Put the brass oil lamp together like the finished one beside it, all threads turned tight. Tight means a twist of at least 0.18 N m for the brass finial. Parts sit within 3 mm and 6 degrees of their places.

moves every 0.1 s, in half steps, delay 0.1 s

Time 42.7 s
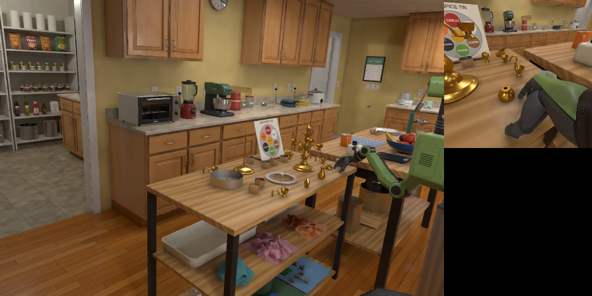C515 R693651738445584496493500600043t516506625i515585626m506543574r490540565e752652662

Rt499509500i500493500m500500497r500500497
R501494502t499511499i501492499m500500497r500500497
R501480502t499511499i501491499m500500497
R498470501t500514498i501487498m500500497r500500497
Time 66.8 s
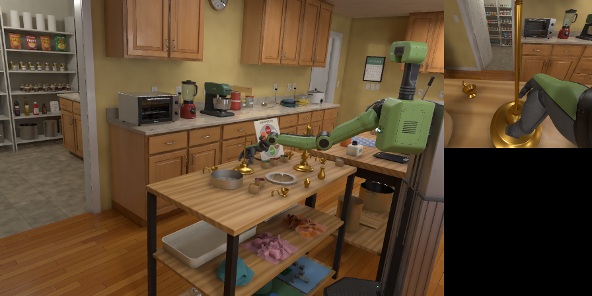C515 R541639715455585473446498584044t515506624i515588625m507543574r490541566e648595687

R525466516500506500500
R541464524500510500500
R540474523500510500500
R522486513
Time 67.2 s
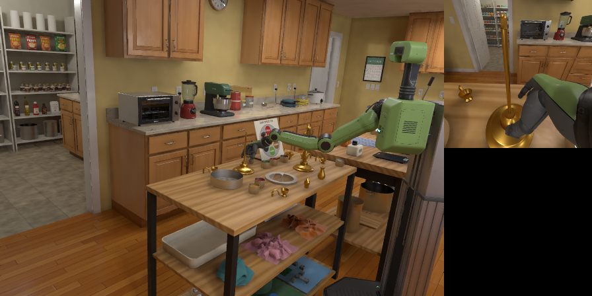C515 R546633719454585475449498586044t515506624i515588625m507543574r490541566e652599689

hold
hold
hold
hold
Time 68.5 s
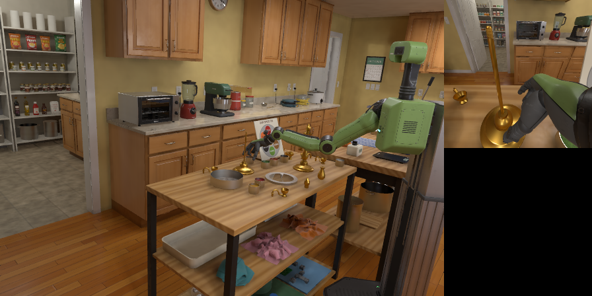C515 R549632720454585476451498587076t515493624i521601625m504566617r490541566e654601690

Rm502526502
Ri501501500m500511499
hold
Rt500501500i500499500m500499500
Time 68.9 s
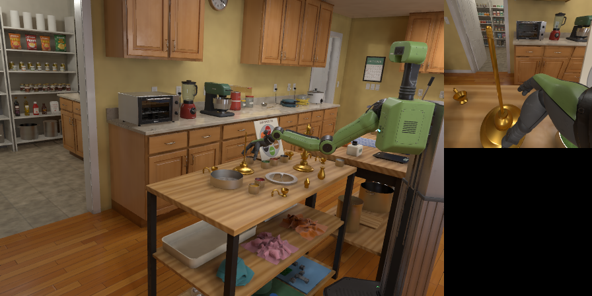C515 R549632720454585476451498587096t515489623i524606624m506605625r490541566e654601690

R514484489498500494500t500514501i500491501m500489500
R535456474495500484500t500518501i500488500m500488500
R552440453492498476500t500515501i500490500m500488500
R563440437492496473500i500490499m500488500
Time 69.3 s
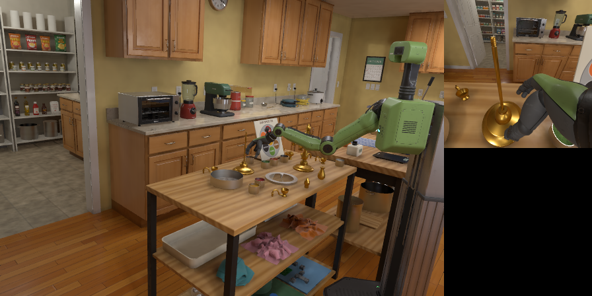C515 R553626717460588474451503587076t515503624i523594625m506595625r490541566e655602690

R565452423492492476500t500505500i500499500m500498500
R562462416494488479500t500510500i500497500m500498500r500500499
R557472409494482482500t500501500m500499500r500499500
R552480403494478485500t500504500i500495500m500495500r500500499
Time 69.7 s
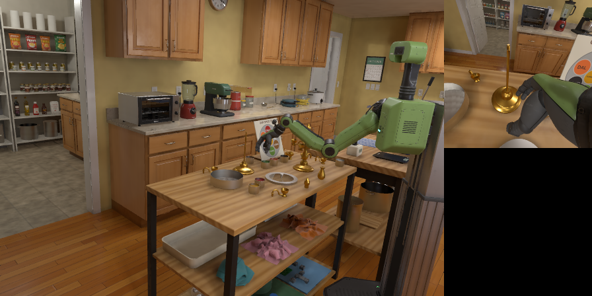C515 R567617702475591468447515584062t515512624i523589625m506588625r490540565e656605686

R547486397493476490500t500497500m500497500r500500501
R542490393494474495500t500502500i500498500
R539492393495472504500t500497500i500499500
R538490394494472512500
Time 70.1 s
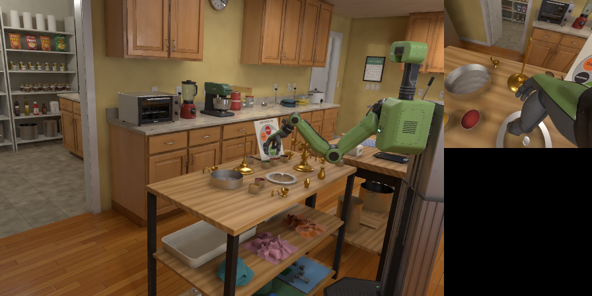C515 R577614682486591461435521573058t515512624i523585625m506585625r490540566e658610676

R542478416494482522500
R547464450494496529500
R557452489497510532500
R566444521497520530500
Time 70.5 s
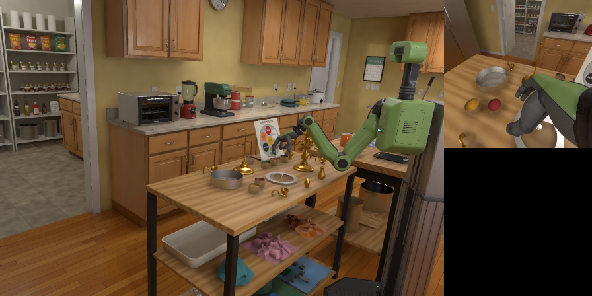C515 R586609668474586457426511566060t515509624i523585625m506585625r490540566e666617665

R569444535498522524500
R565452536499522518500
R546468525498516511500
R520486510
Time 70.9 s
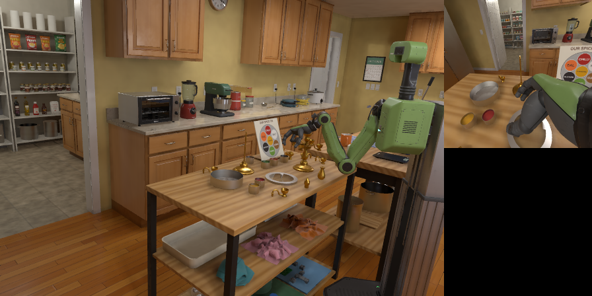C515 R599598675454580461436500577061t515509624i523585625m506585625r490540566e676622670

hold
R497500500
hold
B496500495
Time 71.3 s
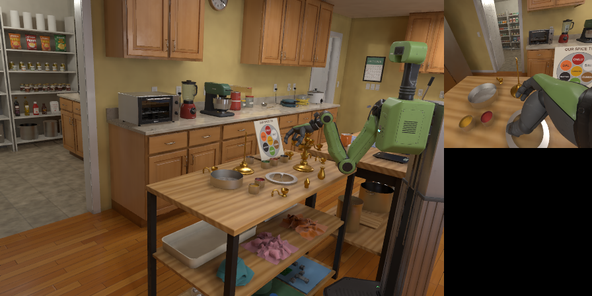C515 R600597675453580462437500578061t515509624i523585625m506585625r490540566e677622672

B484500484
B468501468
R510496500 B454502453
B444503443
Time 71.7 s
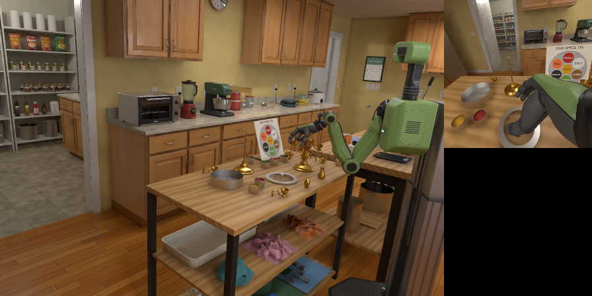C515 R611597681451580465442501581061t515509624i523585625m506585625r490540566e685622672

R508496501 B440503439
B441503440
R497500500500500500500 B447503446
B457502456
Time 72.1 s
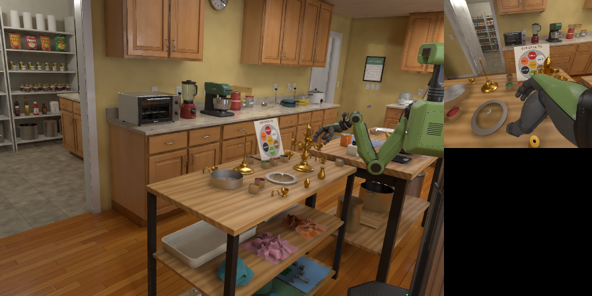C515 R648597693445580474457500590061t515509624i523585625m506585625r490540566e718622673

R497502500 B471501472
B487500488
R488504501
hold
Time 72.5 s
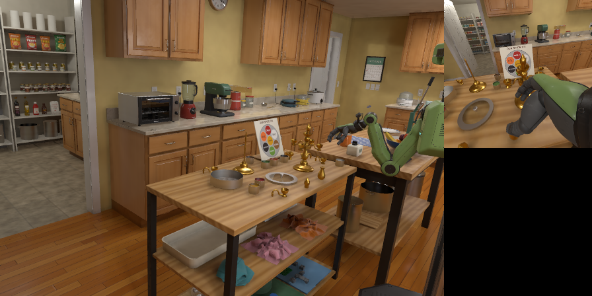C515 R665596696443579478463500593061t515509624i523585625m506585625r490540566e736622670

hold
hold
hold
hold
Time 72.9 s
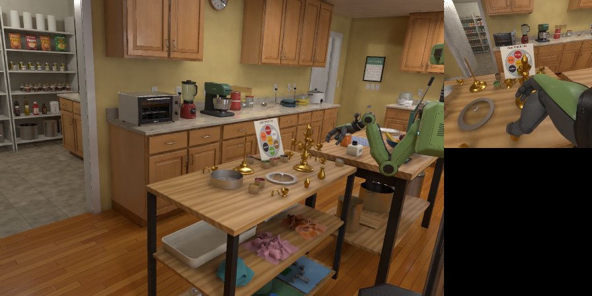C515 R663597696444580478463500593061t515509624i523585625m506585625r490540566e735622670

hold
R521528502502500493500
R542556506504500489500
R538576517503506490500
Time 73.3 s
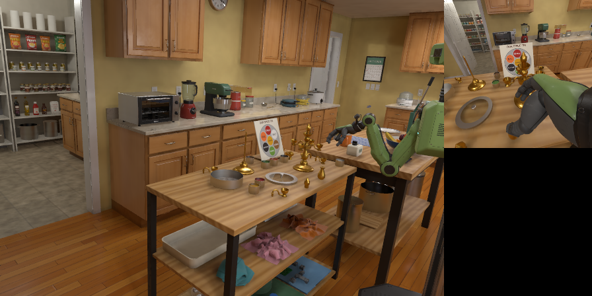C515 R666600696446581479463500593061t515509624i523585625m506585625r490540566e737623670

R513580528498510497500
R486590518497506502500
R470592497498496507500
R470584480499492508500
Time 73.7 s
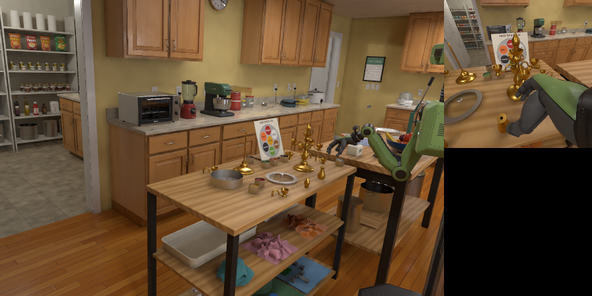C515 R667618700446582480467501594061t515509624i523585625m506585625r490540566e752628668

R479568476500492507500
R490540483
R495516494500498503500
hold
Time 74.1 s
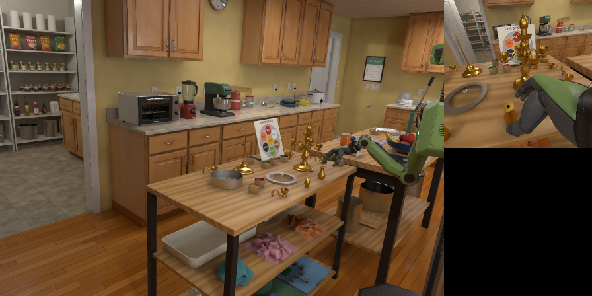C515 R663629696444580477462500593061t515509624i523585625m506585625r490540566e758630659

hold
hold
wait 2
R538488511500510503500
R567480519500518507500
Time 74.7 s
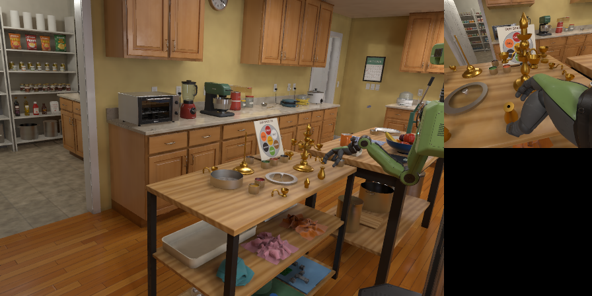C515 R663629696444580477462500593061t515509624i523585625m506585625r490540566e758630658

R541482524502512503500
R486492521504500499500
R446510495502488496500
R443522468498484494500
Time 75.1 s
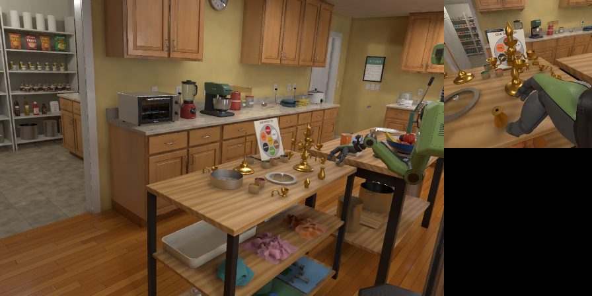C515 R670626701441578482469498595061t515509624i523585625m506585625r490540566e764630663

R466516468498488497500
R491504484
hold
hold
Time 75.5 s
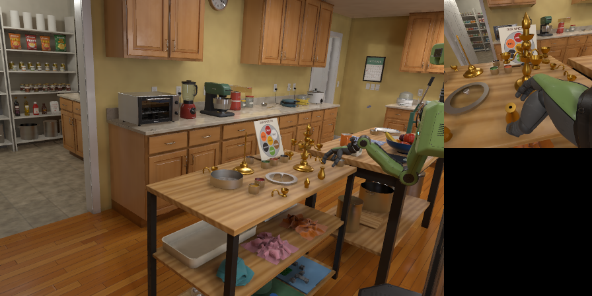C515 R662629696444580477461500592061t515509624i523585625m506585625r490540566e757630658

hold
hold
hold
hold
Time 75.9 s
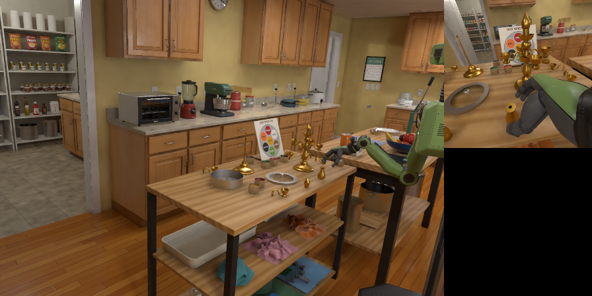C515 R662629696444580477461500592061t515509624i523585625m506585625r490540566e757630658

R499500498
hold
hold
hold
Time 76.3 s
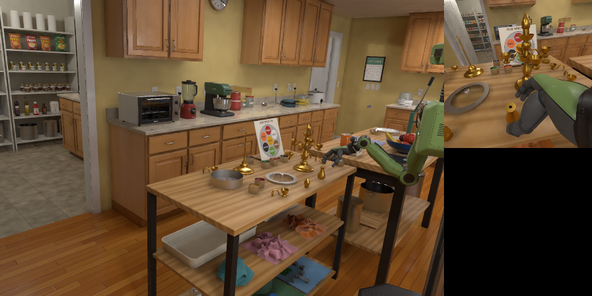C515 R662629696444579477461500592061t515509624i523585625m506585625r490540566e757630658

hold
hold
hold
R534500515505506504500
R562498526510510507500
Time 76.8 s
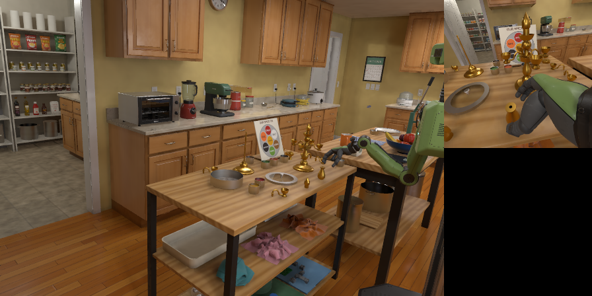C515 R662629696444579477461500592061t515509624i523585625m506585625r490540566e757630658

R549492516
R508488497503498500500
R464498485495494494500
R441510482491494492500
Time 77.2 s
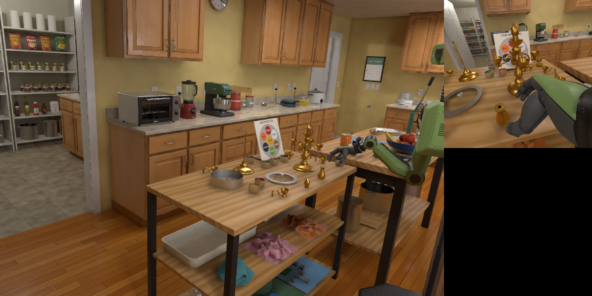C515 R669627698441579482464495593061t515509624i523585625m506585625r490540566e766630660

R456510488492496496500
hold
hold
R502498499500500500500
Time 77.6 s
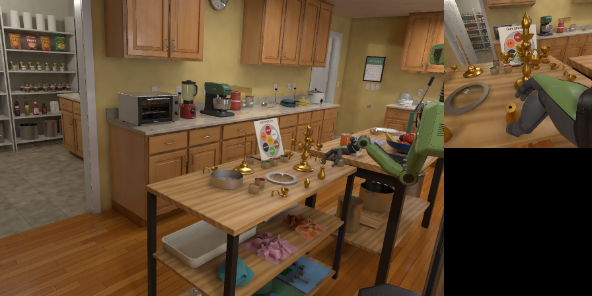C515 R662629696444580477461500592061t515509624i523585625m506585625r490540566e757630658

hold
hold
hold
hold
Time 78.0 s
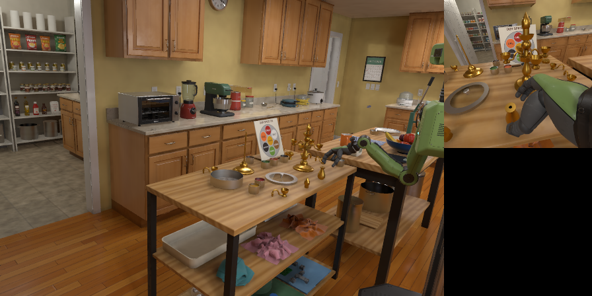C515 R662629696444580477461500592061t515509624i523585625m506585625r490540566e757630658

hold
hold
R534500515505506504500
R562500526510510507500
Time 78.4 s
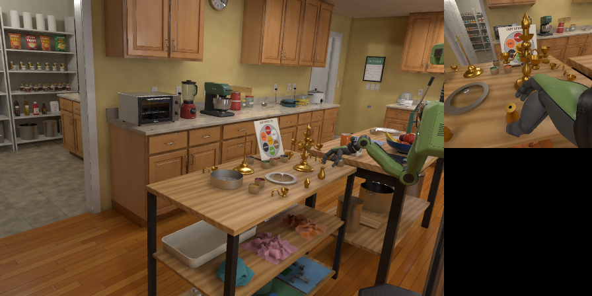C515 R662629696444579477462500592061t515509624i523585625m506585625r490540566e757630658

R549494516
R508488497503498500500
R462498483496494495500
R441510482491494492500
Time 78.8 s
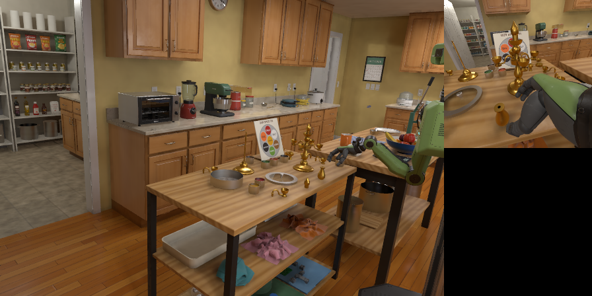C515 R669627698441579482464495593061t515509624i523585625m506585625r490540566e766630661

R458510487491496494500
hold
R502500499
hold
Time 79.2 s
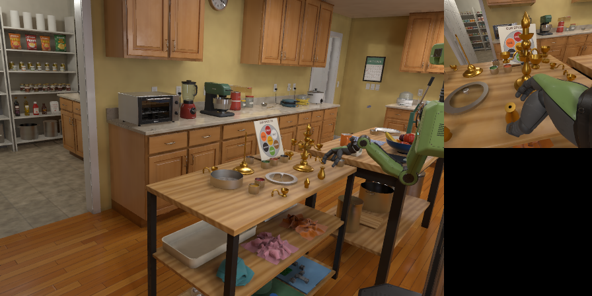C515 R662629696444580476462501592061t515509624i523585625m506585625r490540566e757630658

hold
hold
hold
hold
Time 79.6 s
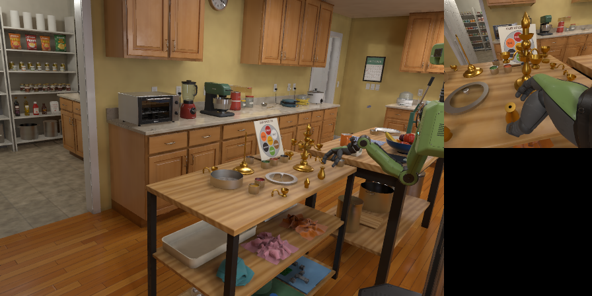C515 R662629696444580476462500592061t515509624i523585625m506585625r490540566e757630658

hold
R533486518506506505500
R558472531513510510500
R536470528510506507500
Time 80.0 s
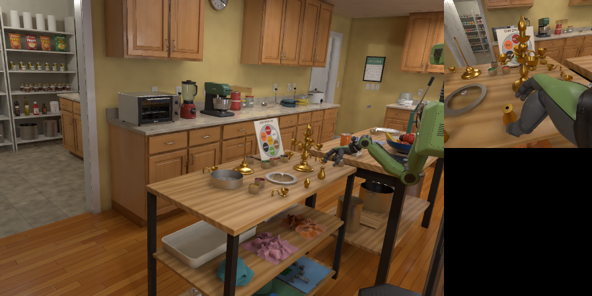C515 R666627698442579480464497593061t515509624i523585625m506585625r490540566e759630659

R488480511506498501500
R456510485496494495500
R455536466488492491500
R476532471490496493500
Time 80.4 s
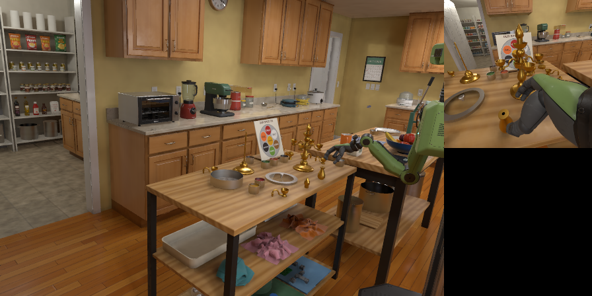C515 R664627699442579480463496593061t515509624i523585625m506585625r490540566e761630662

R493510488496498498500
R502500499
hold
hold
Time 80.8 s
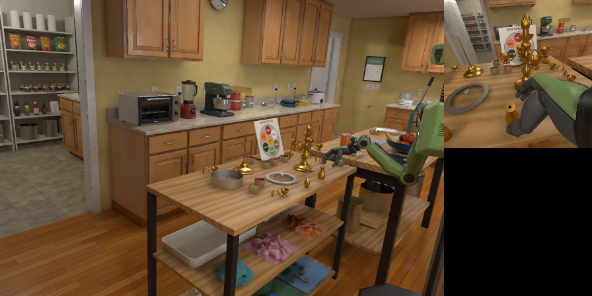C515 R662629696444580477461500592061t515509624i523585625m506585625r490540566e757630658

hold
hold
hold
hold
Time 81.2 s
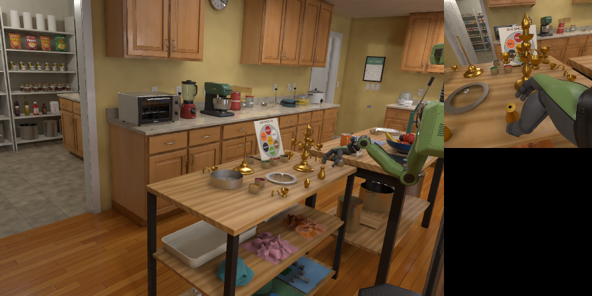C515 R662629696444580477461500592061t515509624i523585625m506585625r490540566e757630658

hold
R472520506500498500500
R450540513
R454560512499498498500
R476568505
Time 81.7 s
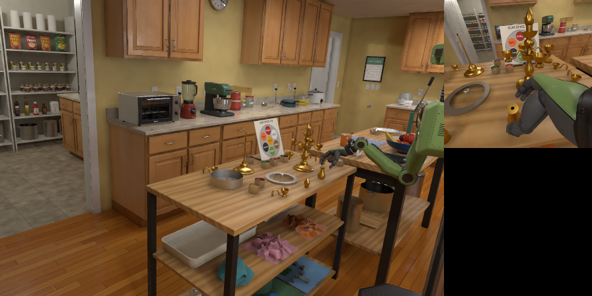C515 R657633697444580476460500592061t515509624i523585625m506585625r490540566e754630658

R496562501500500500500
R503548500
R503534500
R500528500
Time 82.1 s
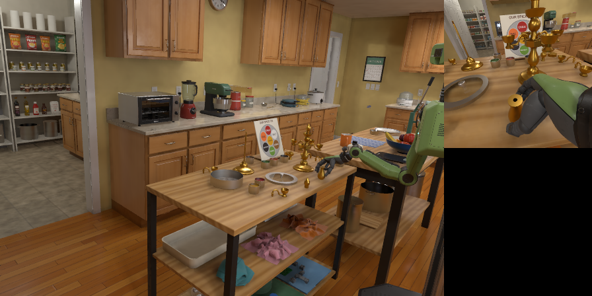C515 R654645698445580475460500591061t515509624i523585625m506585625r490540566e755630656

R500516500
hold
hold
Rt500504500i500496500m500496500
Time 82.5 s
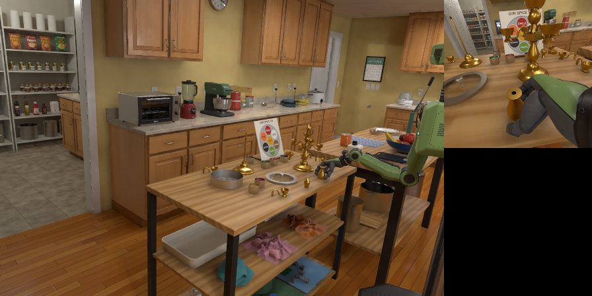C515 R654649698445580475460500591061t515509624i523585625m506585625r490540566e756630656

Rt500505500i500495500m500495500
Rt500505500i500495500m500495500
Rt500504500i500495500m500495500
Rt500504500i500495500m500495500
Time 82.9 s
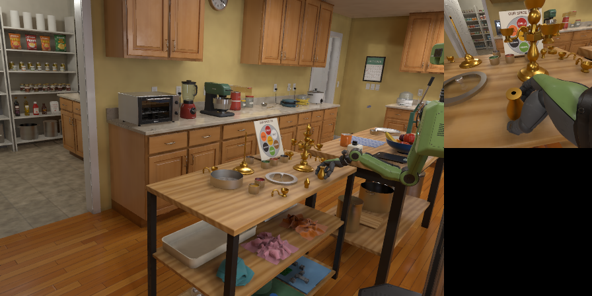C515 R655649698445580475460500591052t515514624i523580625m506580625r490540566e756630656

Rt500504500i500495500m500495500
Rt500504500i500495500m500495500
Rt500504500i500495500m500495500
Rt500499500i500495500m500495500
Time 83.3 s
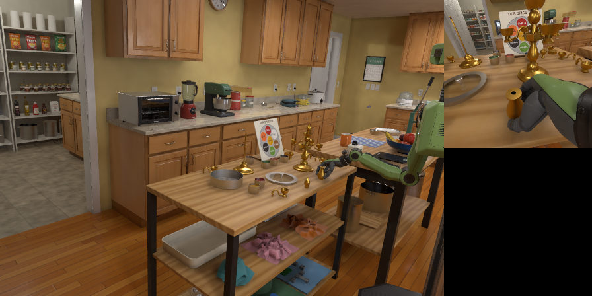C515 R655649698445580475460500591042t515517625i523574625m506574625r490540566e756630656

Rt500501500i500499500m500499500
Rt500509499i500497500m500497499r500500499
Rt501517497i500495499m500495498r500500497
Rt501521496i499492498m500492497
Rt502519496r500500497
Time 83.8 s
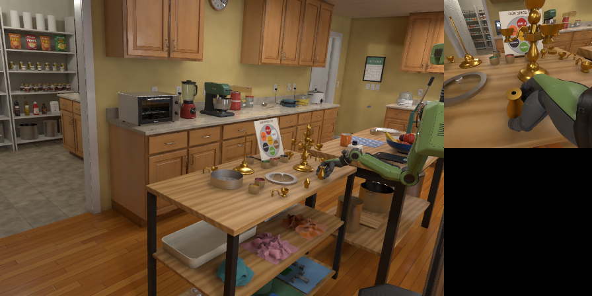C515 R655649698445580475460500591037t515519624i524571626m506572625r490540565e756630656

Rt502520496i499489498m500489497r500500497
hold
Rr500500497
R500498500
R500484500m500490497r500501497
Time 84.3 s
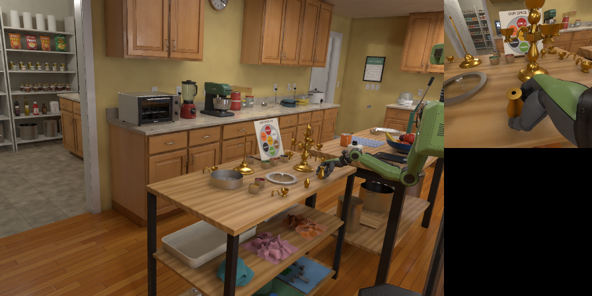C515 R655649698445580475460500591036t515520625i524570626m506571625r490540560e756630656

R500468500
R498446501
R497430500r500501498
R496410498502496499500
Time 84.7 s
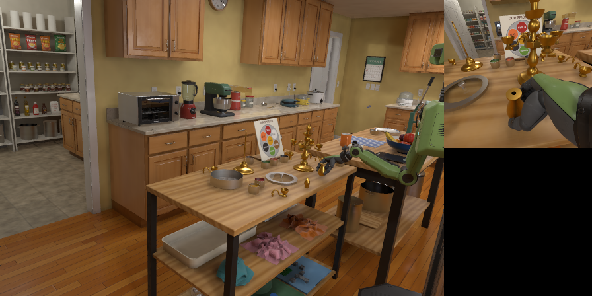C515 R654640698445580475460500592036t515520625i524570626m506571625r490542557e754630657

R492398496505494496500
R488392491506492498500
R485392486504490499500
R482396479502490503500
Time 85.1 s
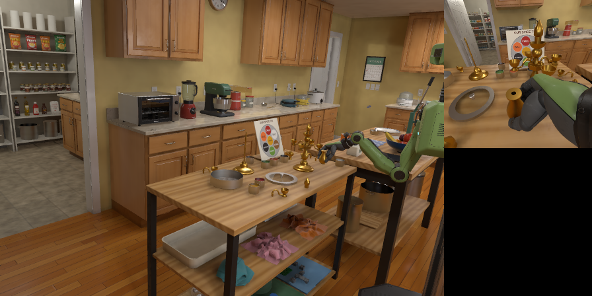C515 R653621697447581476456498590036t515520625i524570626m506571625r490542556e746628660

R482408479499494506500
R504434499495506504500
R530462523493516500500
R531484524494514499500
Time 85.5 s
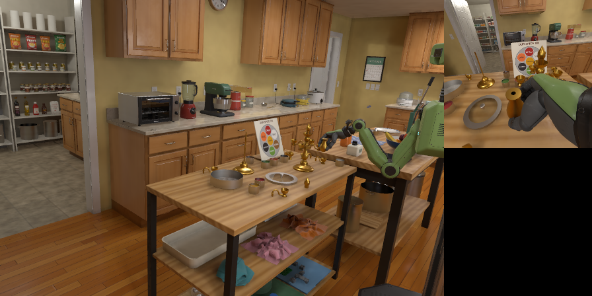C515 R652605695445580475456498590036t515520625i524570626m506571625r490542556e734623663

hold
hold
hold
Rt503520495r500501500
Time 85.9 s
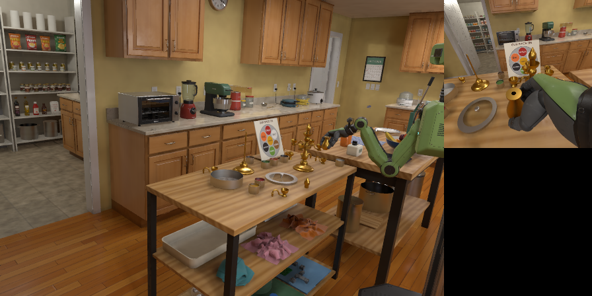C515 R654604698444579476460500592036t515520625i524570626m506571625r490542556e735623667

hold
R503498500500500500500
R503498500
hold
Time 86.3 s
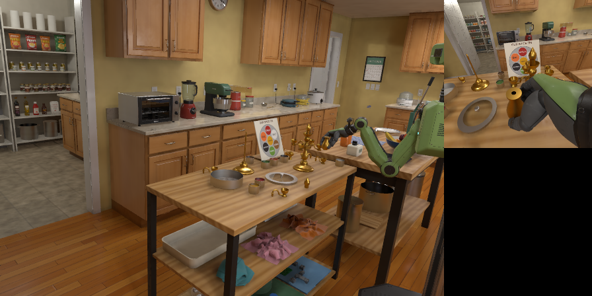C515 R655604698444579476460500592036t515520624i524570626m506571625r490543556e735623667

hold
B503500504
B512500516
B524501533
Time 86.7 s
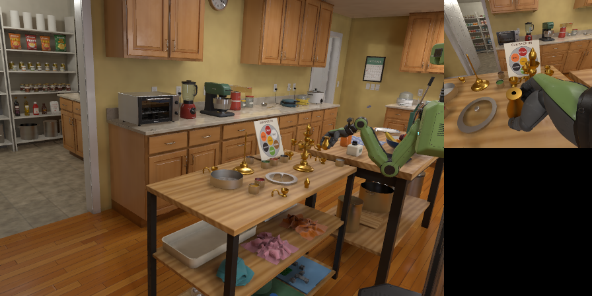C515 R654604698444579476460500592036t515520624i524570626m506571625r490543556e735623667

R493502500 B537502551
R487504500 B547503564
B553503570
B555504573
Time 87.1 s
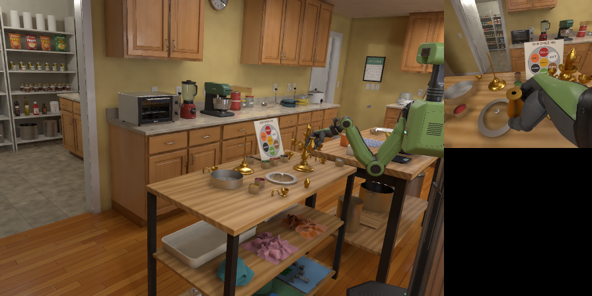C515 R627604687448579468447500585036t515520624i524570626m506571625r490543556e715623668

B553504572
B549504566
B540503553
Rt504520496i498490497 B530502538
